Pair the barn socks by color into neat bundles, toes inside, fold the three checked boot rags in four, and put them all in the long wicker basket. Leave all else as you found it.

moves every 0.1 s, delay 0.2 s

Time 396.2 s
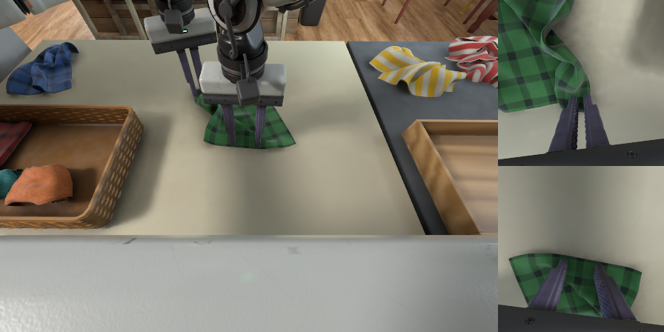C560 R498587316500600500400500505044e559484290 L465586356500600501406501466010e415518298 E500560

L485503487
L484503487
L485503488
L487503490
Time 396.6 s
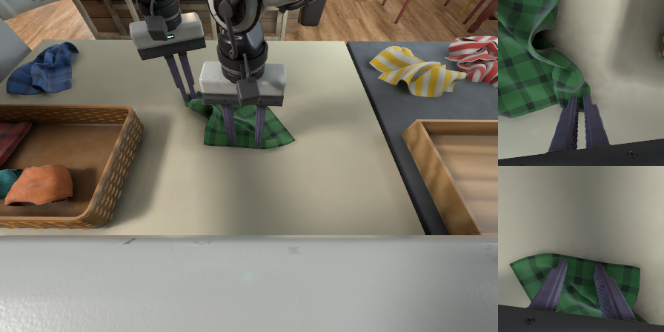C560 R498587316500600500400500505044e559484290 L460586351501600501406501466010e406518295 E500560

L489503491
L491501493499500501507
L496495497
L500487501499500501514e505489501
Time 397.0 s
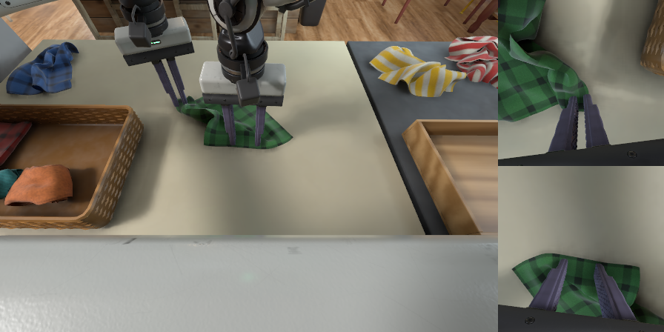C560 R498587316500600500400500505044e559484290 L455586346501600501406501466010e401518292 E500560

L504481503e507489502
L506481504500500500505e508491503
L512487506
L518493509500500500505
